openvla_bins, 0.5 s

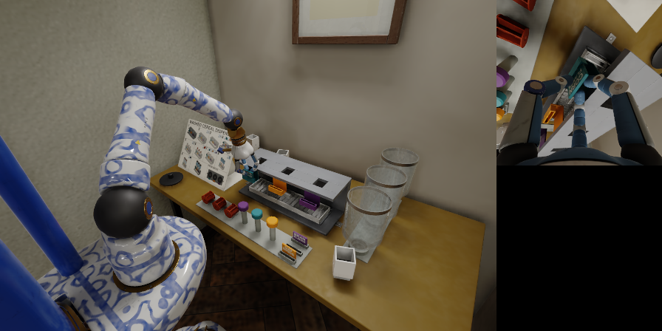R -1 20 1049, 22 75 62, 63 -60 50, 18, tips 0 -19 146, 14 8 146, -14 8 146. Base. Camera 716, -8 -85 -52

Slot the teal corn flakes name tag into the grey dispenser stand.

127 120 120 128 128 128 58 128 125 128 133 130 128 123 131 129 128 128 128
